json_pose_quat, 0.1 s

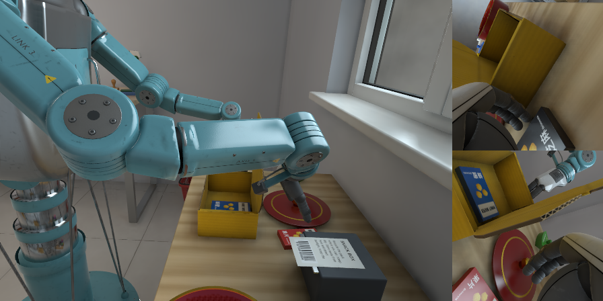R 624 -234 824, 41 0 -91, 4 100 2, 66, tips 15 6 125, 21 87 125, 4 87 125. L 578 74 737, 33 -7 -94, 16 99 -2, 76, tips 15 -1 124, 21 -92 125, 4 -92 125. Base. Camera 377 -707 1134, 16 92 -35, 99 -15 4
{"right": {"position": [0.624, -0.234, 0.824], "rotation": [0.208, 0.022, 0.978, 0.007], "gripper": 0.066, "thumb": [0.015, 0.006, 0.125], "index": [0.021, 0.087, 0.125], "middle": [0.004, 0.087, 0.125]}, "left": {"position": [0.578, 0.074, 0.737], "rotation": [0.171, 0.075, 0.982, -0.021], "gripper": 0.076, "thumb": [0.015, -0.001, 0.124], "index": [0.021, -0.092, 0.125], "middle": [0.004, -0.092, 0.125]}, "base": [0.000, 0.000, 0.000]}

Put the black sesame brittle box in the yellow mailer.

{"right": {"position": [0.624, -0.235, 0.824], "rotation": [0.208, 0.023, 0.978, 0.006], "thumb": [0.015, 0.006, 0.124], "index": [0.021, 0.088, 0.125], "middle": [0.004, 0.088, 0.125]}, "left": {"gripper": 0.071, "thumb": [0.015, -0.005, 0.124], "index": [0.021, -0.088, 0.125], "middle": [0.004, -0.089, 0.125]}}
